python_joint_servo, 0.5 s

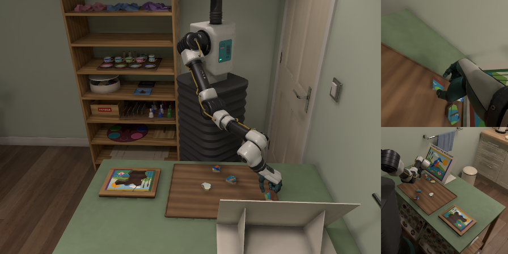R joints 35 4 55 34 -66 -55, 591 -190 50, 1 1 -100, 69 72 2, 24, tips 15 20 124, 15 73 125, 6 44 74, -10 40 66, -21 39 59. Torso joints 446. Base. Camera 1179 -1038 898, -71 52 -48, 60 80 -1
arm.servo_j([0.617, 0.077, 0.955, 0.591, -1.152, -0.963])
arm.gripper.move(0.024)
arm.move_thumb(0.015, 0.020, 0.124)
arm.move_index(0.015, 0.073, 0.125)
arm.move_middle(0.006, 0.044, 0.074)
arm.move_ring(-0.010, 0.040, 0.066)
arm.move_little(-0.021, 0.039, 0.059)
torso.move(0.446)
base.move(0.000, 0.000, 0.000)

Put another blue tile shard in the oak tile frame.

arm.servo_j([0.636, 0.076, 0.877, 0.605, -1.102, -1.000])
arm.move_thumb(0.015, 0.019, 0.124)
arm.move_index(0.015, 0.074, 0.125)
arm.move_little(-0.021, 0.039, 0.060)
